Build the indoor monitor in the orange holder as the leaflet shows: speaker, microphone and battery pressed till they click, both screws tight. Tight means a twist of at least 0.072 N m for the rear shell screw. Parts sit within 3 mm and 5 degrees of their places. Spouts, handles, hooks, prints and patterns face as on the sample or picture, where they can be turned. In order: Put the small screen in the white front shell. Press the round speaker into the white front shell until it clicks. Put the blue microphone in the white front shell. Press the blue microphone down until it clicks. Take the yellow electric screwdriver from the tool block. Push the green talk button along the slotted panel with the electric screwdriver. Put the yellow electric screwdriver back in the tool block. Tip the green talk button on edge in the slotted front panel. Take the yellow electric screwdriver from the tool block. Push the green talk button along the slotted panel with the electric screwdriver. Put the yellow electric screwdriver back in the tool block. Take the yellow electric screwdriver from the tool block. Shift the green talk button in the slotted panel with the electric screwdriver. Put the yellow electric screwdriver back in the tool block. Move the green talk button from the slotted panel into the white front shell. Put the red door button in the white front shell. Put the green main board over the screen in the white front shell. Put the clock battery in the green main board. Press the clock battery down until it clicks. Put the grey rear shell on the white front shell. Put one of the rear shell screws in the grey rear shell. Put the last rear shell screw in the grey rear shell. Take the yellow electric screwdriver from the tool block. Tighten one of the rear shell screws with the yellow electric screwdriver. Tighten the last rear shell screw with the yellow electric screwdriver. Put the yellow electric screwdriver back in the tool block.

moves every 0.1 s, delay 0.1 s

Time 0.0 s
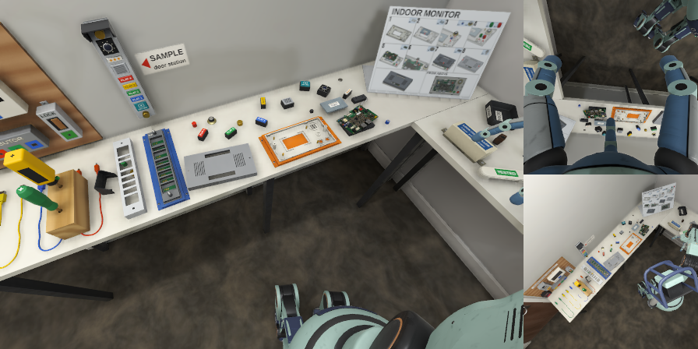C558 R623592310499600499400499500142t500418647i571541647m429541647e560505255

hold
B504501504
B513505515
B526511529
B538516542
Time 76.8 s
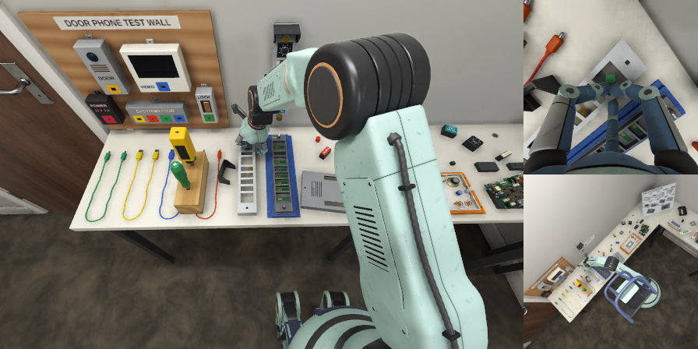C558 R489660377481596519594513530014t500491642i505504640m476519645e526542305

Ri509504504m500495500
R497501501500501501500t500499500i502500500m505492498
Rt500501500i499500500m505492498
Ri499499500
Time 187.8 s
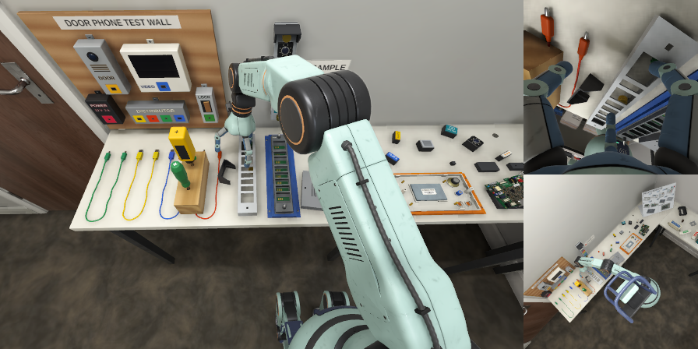C558 R480657369486596477599513494118t500433647i558534647m442534647e520558312

R500502500
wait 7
Ri501500500
hold
Ri501500499
hold
hold
R499501499
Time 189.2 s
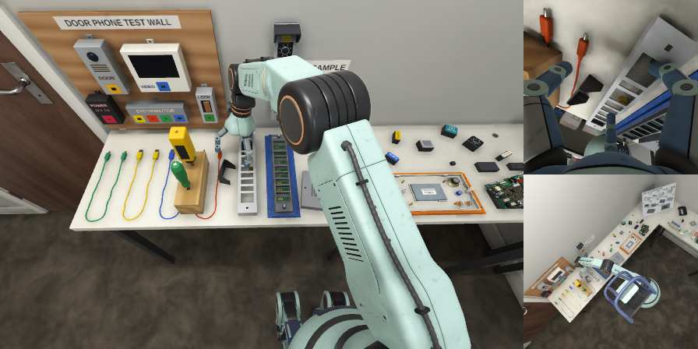C558 R480658369486596478599513495118t500433647i558533646m442534647e520558312

R499501498
R499501497
R499501497i500500501
R498501498
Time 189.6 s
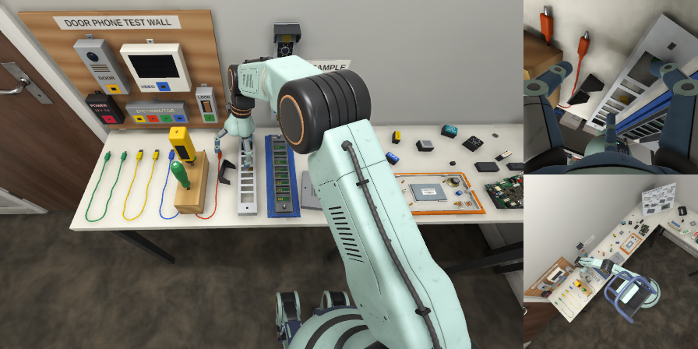C558 R479658368486596478599513495118t500433647i558533646m442534647e520558312

R498501498
hold
hold
Ri502501500
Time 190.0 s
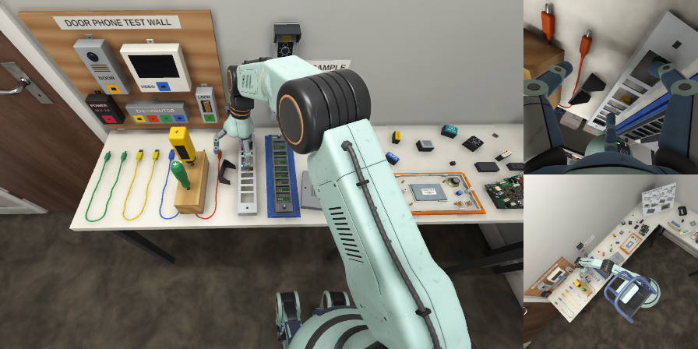C558 R479658367486596477599513494117t500433647i557533647m442534647e520558311

hold
hold
Ri502502500
hold
Ri501501500
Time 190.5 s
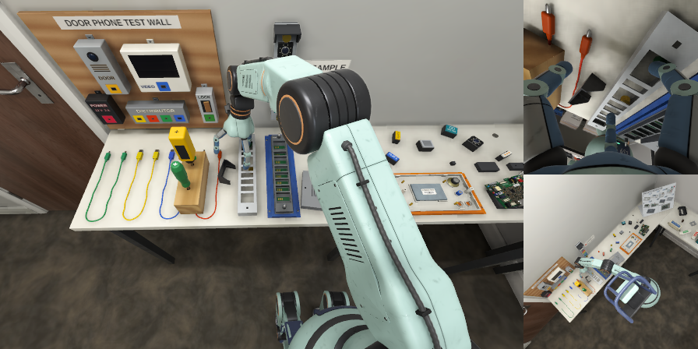C558 R479658367486596477599513494118t500433647i559534647m442534647e520558311

Ri500499500
hold
hold
Ri499500500
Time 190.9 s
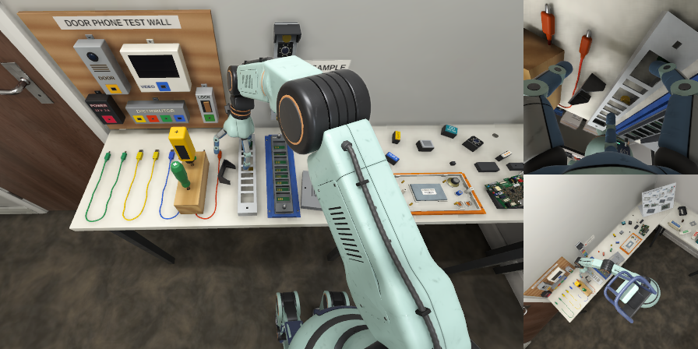C558 R479658367486596477599513494118t500433647i559534647m442534647e520558311

hold
hold
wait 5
R501498500
R501497501
